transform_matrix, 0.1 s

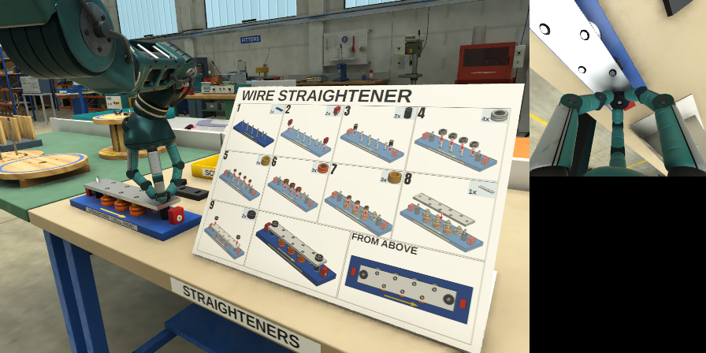R 536 98 71, 0 -7 -100, 9 -99 7, 22, tips 0 -16 150, 17 10 152, -19 11 152. Base. Camera -54 -305 295, 91 29 -28, 29 -96 -5
matrix: 0.996 0.093 0.001 0.536 0.093 -0.993 -0.074 0.098 -0.006 0.073 -0.997 0.071; gripper: 0.022; thumb: 0.000 -0.016 0.150; index: 0.017 0.010 0.152; middle: -0.019 0.011 0.152
base: 0.000 0.000 0.000

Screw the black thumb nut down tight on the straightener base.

matrix: 0.998 0.062 0.002 0.534 0.062 -0.996 -0.070 0.094 -0.003 0.070 -0.998 0.071; gripper: 0.020; thumb: 0.000 0.009 0.134; index: -0.021 -0.011 0.121; middle: 0.019 -0.012 0.121
